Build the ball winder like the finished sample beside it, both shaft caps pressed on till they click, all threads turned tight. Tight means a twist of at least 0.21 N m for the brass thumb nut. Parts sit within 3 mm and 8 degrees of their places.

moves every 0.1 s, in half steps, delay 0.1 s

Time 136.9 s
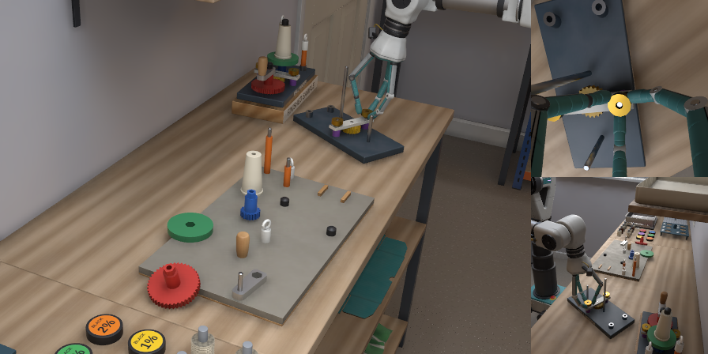C528 R570674658481598503596519481021t500483699i514508698m485509699e662596612

R503496496471648506500t500507498i488496497m512494496e496498501
R501496496471648506500
R501496496471646506500
R501498496471646504500
R501498496471646504500
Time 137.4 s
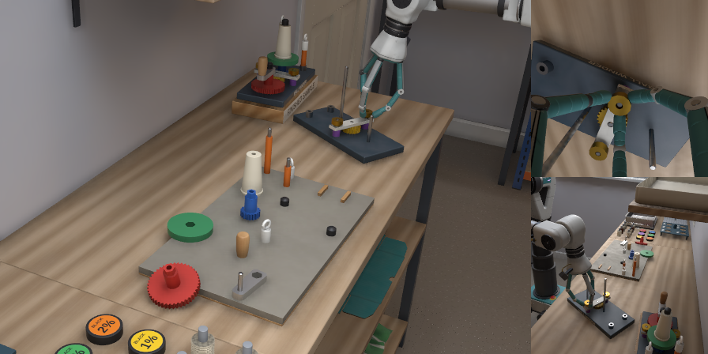C528 R570674658481598503533509406022t500483699i515509699m484509699e662596612

R501498496471646504500
R501498496471648504500
R501498496471648504500t500508498i487495496m514494495e494498501
R501498496471648504500
R501498496471646504500
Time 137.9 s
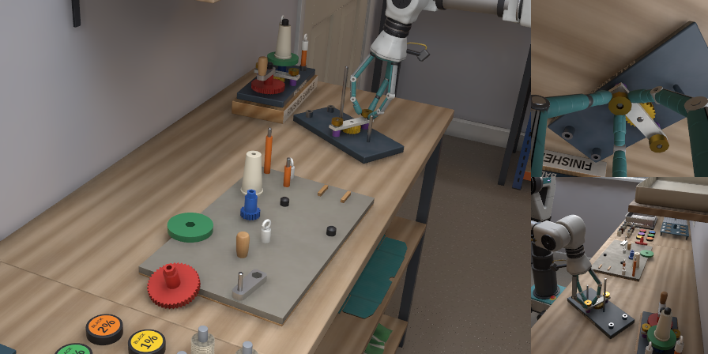C528 R570674658481598502446492416022t500483699i515509699m484509699e662596612

R501498496471646504500t500506498m513494495
R499498496471646504500t500508498i485494495m515493494
R499498496475632504500t500506498i488495496m512494495
R499496496490558502500t500502500i496498499m504498499
R499496496506470501500t500499500i500501500m499500500
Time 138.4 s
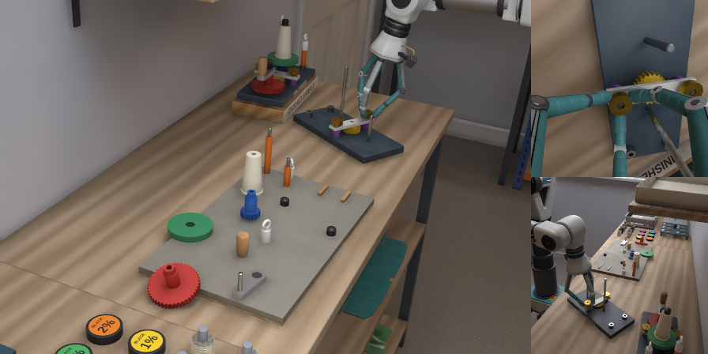C528 R570674658481598502402481509022t500483698i516509699m485509699e661595612

R499496496518402499500t500499500i501501499m498501500e500500498
R501498496525368498500t500499500i502501500m498502500
R501498496529358498500t500498500m499502500
R502496498529354496500t500498500i503501500m498502500
R500496498529354496500t500498500m498501500
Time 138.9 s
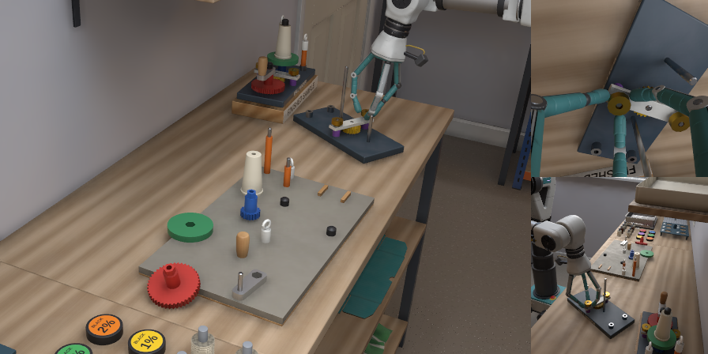C528 R570674658481598502418485444028t500479699i518510699m482511699e662595612

R500496498529354496500m498501500
R501498496529354496500t500499500i501501500
R501498496529354496500t500499500e500500498
R501496496529354496500
R500496498529354498500
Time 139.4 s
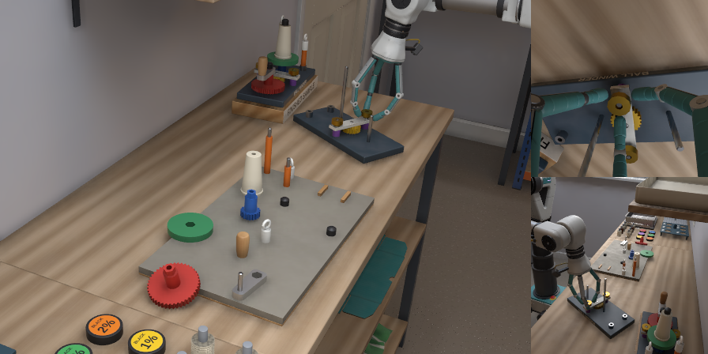C528 R570674658481598502504503400033t500477699i520512699m480512699e661596612

R501496496529354498500
R503498496529352496500t500499500
R503496496529352496500
R501496496529354496500
R500496498529354498500e498500500
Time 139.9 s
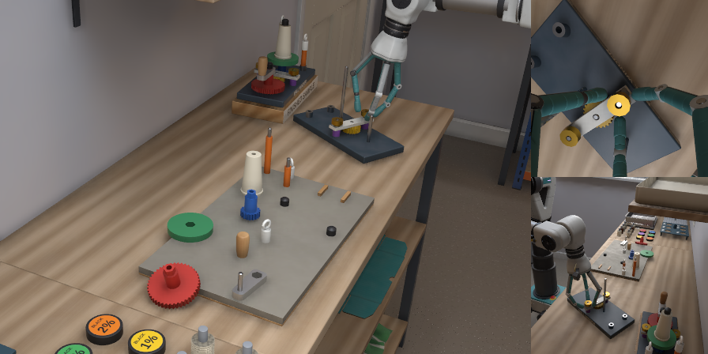C528 R570674658481598502586517452034t500476699i520512699m480512699e662596612

R500496498529354498500
R502496498529354496500
R501496496529354496500
R501498496529352496500
R501498496529352496500
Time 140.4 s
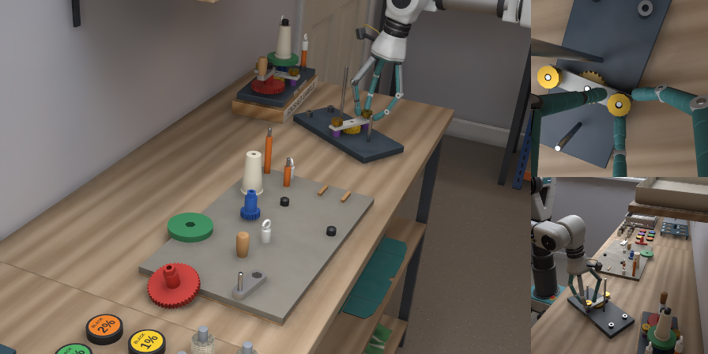C528 R570674658481598502585515550034t500476699i520512699m480512699e662596612

R500496498529352498500
R501496496529354496500t500501500i499499500m502498500
R503496496529354496500t500504500i497498500m504497500e498500500
R501496496529362496500
R500496498520398499500t500503500i497498500m504498500
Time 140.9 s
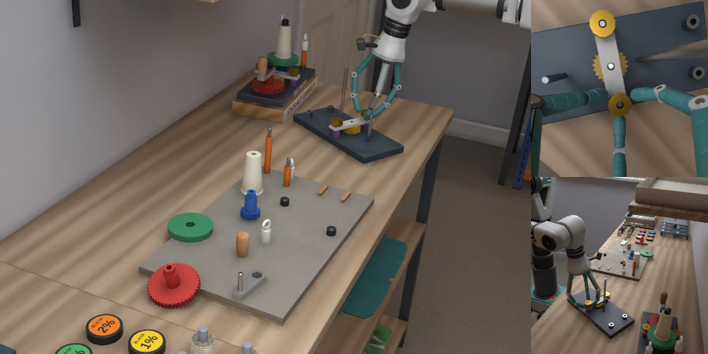C528 R570674658481598502502498600029t500479699i518511699m483510699e662597612

Rt500503500i497498500m500501500
R500498498504476499500t500503500i497498500m499500500
Rt500499500i499499500m502499499
Rt500504499i494496498m508495498
R503496496500500500500t500509497i489493496m514492496
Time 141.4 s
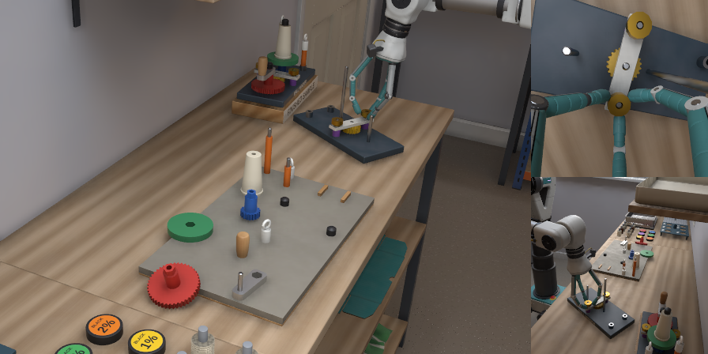C528 R570674658481598502467491594025t500480699i516509699m484509699e662597612

R503496496496524501500m512493496
R503496496488566502500i489494496m510494496
R501496496479608503500m510493496
R501496496473632504500i488495496
R501496496473642504500m508492497
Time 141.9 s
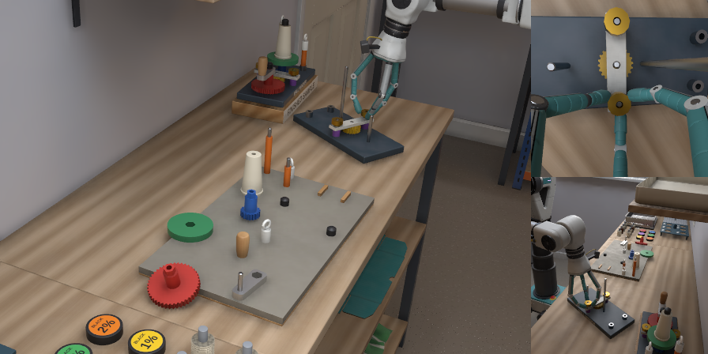C528 R570674658481598502494496600022t500482699i516508699m486510699e662597612

R501496496471646504500e494496501
R501496496471646504500
R501496496471646504500m508490497
R499496496471646504500
R499496496471648504500
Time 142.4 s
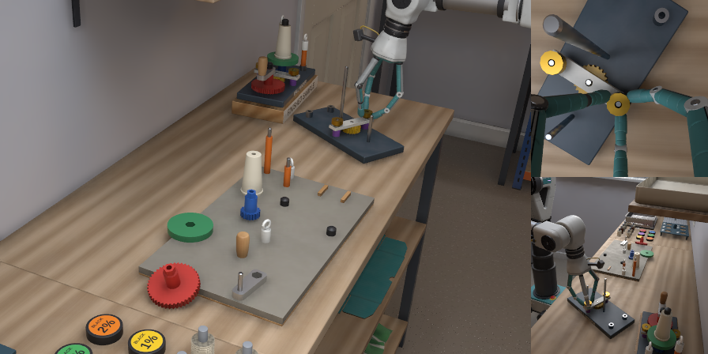C528 R570674658481598502585515550022t500482699i515508699m486510699e662596612

R499496496471648504500
R499496496473648504500t500510497i489494496m509488495
R499498496473646504500t500511497i488492496m511486495
R499496496473646504500t500512496i487491495m513485494e494498501
R499496496471646506500
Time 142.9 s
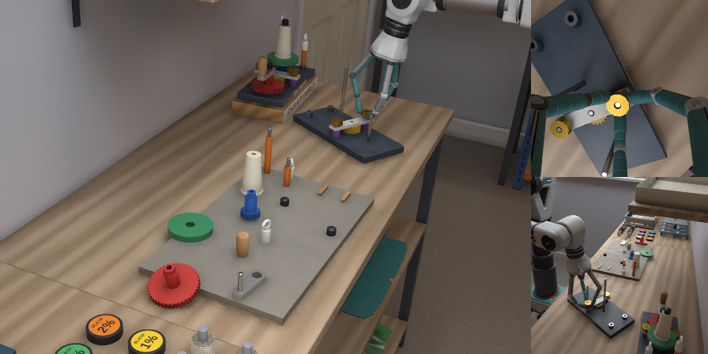C528 R570674658481598502590518461021t500482699i514509698m486509699e662597612

R498496498471648506500t500513496
R498496498471648506500
R498498498471648504500
R498498498471646504500
R498498500471646504500e492498501
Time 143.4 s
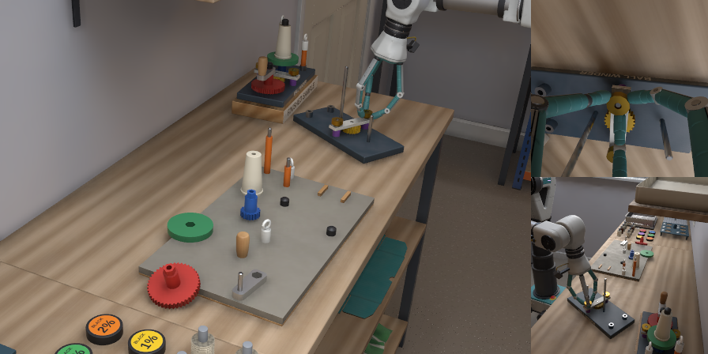C528 R570674658481598502503503400021t500482698i514509698m486509699e662596612

R498498500473646504500
R500498500473648504500
R500498498471648504500
R500498498471648504500
R500498498471646504500
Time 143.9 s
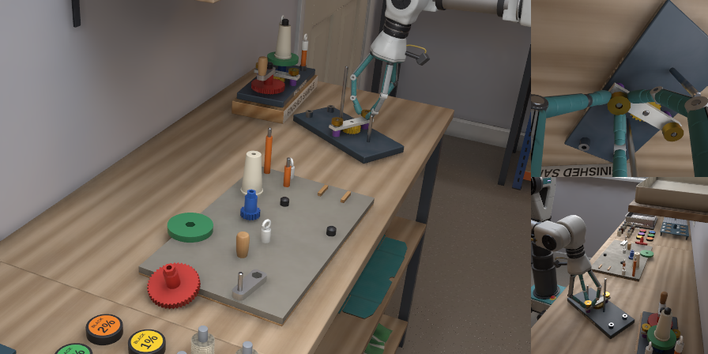C528 R570674658481598503417486445021t500483698i514509698m486509700e662595612

R500498498471646504500
R500498498481598503500t500506499i493495498m507492497
R502498498498514502500t500501500i500500499m500500501
R502498498514432500500t500499500i501500500m499501500e500498500
R503498496522382499500t500499500i501501500m498501500
